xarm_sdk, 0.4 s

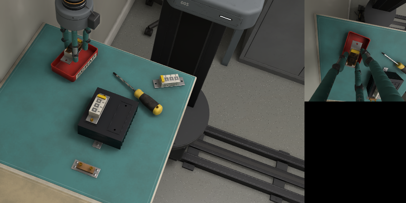R 370 -284 922, -1 0 -100, -79 61 1, 47. Base. Camera 1113 77 1915, -55 -7 -83, -33 93 14
arm.set_servo_cartesian([369.8, -283.6, 922.0, 179.3, -0.3, -127.4])
arm.set_gripper_position(310)
base.move(0.0, 0.0, 0.0)

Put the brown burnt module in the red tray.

arm.set_servo_cartesian([368.1, -283.4, 897.8, 179.3, -0.3, -129.7])
arm.set_gripper_position(254)
base.move(0.0, -0.1, 0.0)
